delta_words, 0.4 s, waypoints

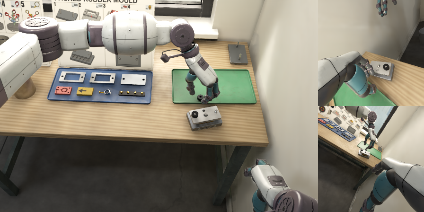R 253 739 264, 0 100 0, 10 0 100, 119, tips 21 -14 152, 30 130 154, 6 130 155. L 158 834 692, -2 100 0, -84 -2 54, 34, tips 21 -30 153, 34 -85 155, 9 -85 155. Base. Camera 916, 1 79 61, 100 -1 0

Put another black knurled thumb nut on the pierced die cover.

R down 1 tipaway 0t500500500i500500500m500500500 L right 7 down 6 away 23 ccw 25 tipright 1t500499500i500500500m500500500 B499500500
